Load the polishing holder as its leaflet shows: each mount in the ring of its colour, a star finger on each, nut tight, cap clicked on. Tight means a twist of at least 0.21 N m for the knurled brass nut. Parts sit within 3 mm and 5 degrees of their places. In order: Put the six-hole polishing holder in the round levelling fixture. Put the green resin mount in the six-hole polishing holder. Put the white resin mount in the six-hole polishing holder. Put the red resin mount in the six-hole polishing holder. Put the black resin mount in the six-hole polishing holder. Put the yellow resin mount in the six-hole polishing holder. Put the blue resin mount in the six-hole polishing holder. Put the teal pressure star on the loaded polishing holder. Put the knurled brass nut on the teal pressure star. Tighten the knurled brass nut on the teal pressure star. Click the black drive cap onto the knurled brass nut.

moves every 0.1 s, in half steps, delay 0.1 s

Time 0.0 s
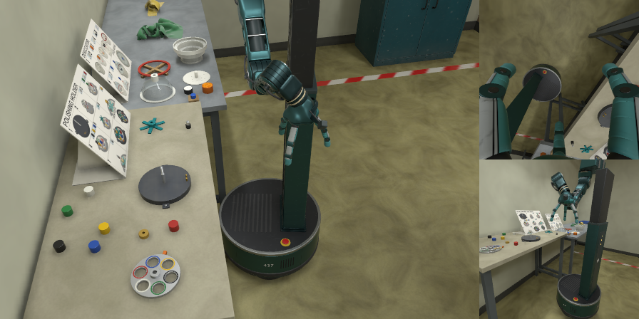C541 R534695491500600497400500493148t500416653i573542653m427542653e507668549

hold
R489504510495504498500t500506500i495497500m505497500
R472510525487512496500t500512500i490494500m510494500
R454518542478520493500t500511500i490494500m510494500
R443522551476524492500t500509500i491495500m509495500
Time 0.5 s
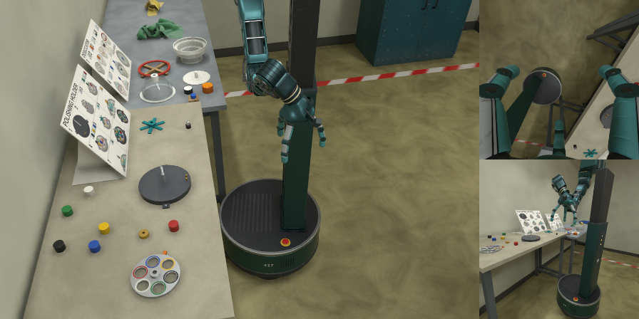C541 R530696493502600491400502499134t500424653i565538653m435538653e505673552

R436524555473526491500t500506500i491495500m509495500
R436526555473526491500t500505500i491495500m509495500
R434526556473526491500t500505500i491495500m509495500
R432526557476528492500t500507500i491495500m509495500
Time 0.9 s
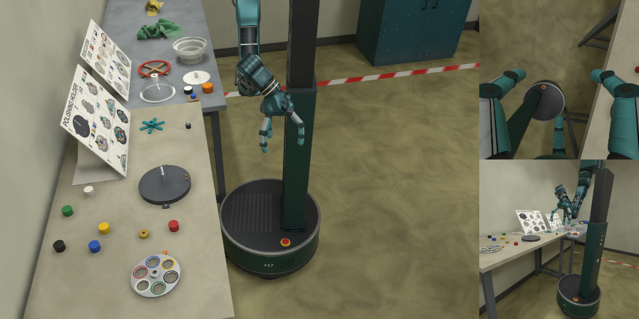C541 R516701505505595469402511518110t500433653i554531653m446531653e496692577

R427528560483530493500t500508500i490495500m509495500
R420532563493534495500t500508500i490494500m510494500
R415534566501536497500t500508500i490494500m510494500
R414532564504536500500t500508500i490494500m510494500
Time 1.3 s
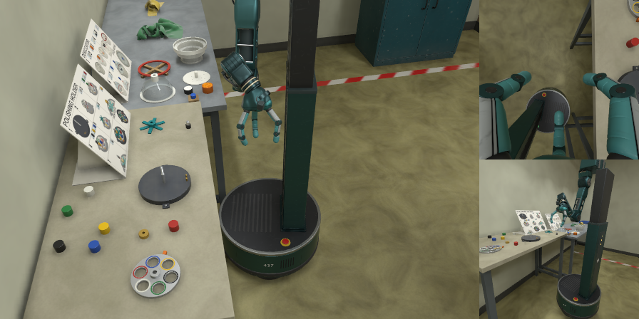C541 R499707518501592461410518539087t500443653i542525653m457525653e493699597

R414532564505536502500t500508500i490494500m510494500
R414532564504538503500t500508500i489494500m511494500
R416532563504536503500t500511500i489494500m511494500
R416532563503536501500t500512500i489493500m511493500
